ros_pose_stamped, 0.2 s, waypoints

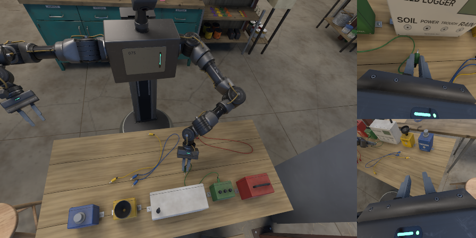R 368 -500 308, 66 38 -64, 50 -87 -1, 30. L 644 126 66, 64 -21 -74, -30 -95 0, 13. Camera 872 -90 1020, -48 23 -85, 25 96 12
right_pose: {position: {x: 0.3680, y: -0.4996, z: 0.3081}, orientation: {x: -0.876, y: -0.232, z: -0.408, w: 0.111}}
right_gripper: {position: 0.0305}
left_pose: {position: {x: 0.6439, y: 0.1262, z: 0.0656}, orientation: {x: 0.922, y: -0.142, z: 0.355, w: 0.057}}
left_gripper: {position: 0.0125}

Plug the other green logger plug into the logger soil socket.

right_pose: {position: {x: 0.3678, y: -0.4998, z: 0.3081}, orientation: {x: -0.876, y: -0.232, z: -0.408, w: 0.111}}
left_pose: {position: {x: 0.6649, y: 0.1310, z: 0.0584}, orientation: {x: 0.931, y: -0.065, z: 0.358, w: 0.027}}
left_gripper: {position: 0.0001}
